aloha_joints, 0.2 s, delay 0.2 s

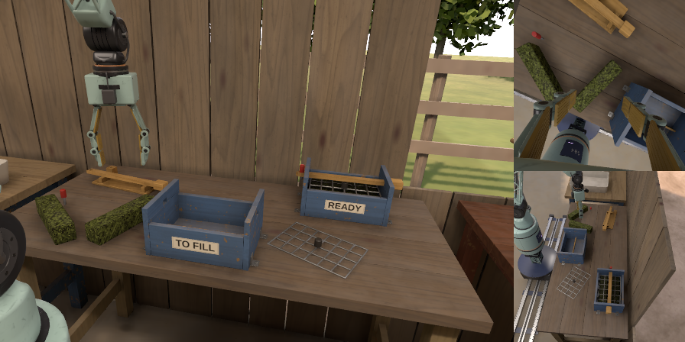R joints -6 13 125 -2 42 -11, 568 53 227, 0 -2 -100, 33 -94 2, 106. Torso joints 57. Base. Camera -301 -507 580, 92 17 -37, 19 -98 4
[-0.113, 0.235, 2.179, -0.034, 0.729, -0.196, 0.60, 0.057, 0.000, 0.000, 0.000]

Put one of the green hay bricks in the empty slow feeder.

[-0.273, 0.277, 2.243, -0.001, 0.618, -0.299, 0.46, 0.057, 0.000, 0.000, 0.000]
